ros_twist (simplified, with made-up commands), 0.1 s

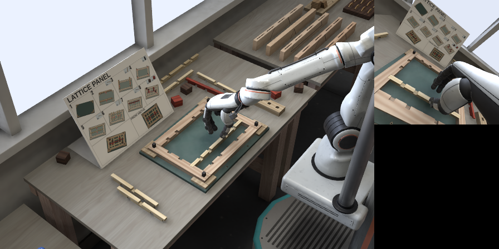R 444 249 76, 2 2 -100, 100 -3 2, 24, tips 21 43 177, 34 89 178, 9 89 178, -14 57 94, -30 55 84. Base. Camera -312 1368 1318, 47 -58 -67, -78 -63 0

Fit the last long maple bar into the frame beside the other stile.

twist: {linear: {x: 0.004, y: 0.001, z: 0.017}, angular: {x: 0.00, y: 0.00, z: 0.00}}
gripper: {position: 0.025}
thumb: {thumb_x: 0.000, thumb_y: 0.000, thumb_z: 0.000}
index: {index_x: 0.000, index_y: 0.000, index_z: 0.000}
middle: {middle_x: 0.000, middle_y: 0.000, middle_z: 0.000}
ring: {ring_x: 0.000, ring_y: 0.000, ring_z: 0.000}
little: {little_x: 0.000, little_y: 0.000, little_z: 0.000}
cmd_vel: {linear: {x: 0.000, y: 0.000}, angular: {z: 0.00}}
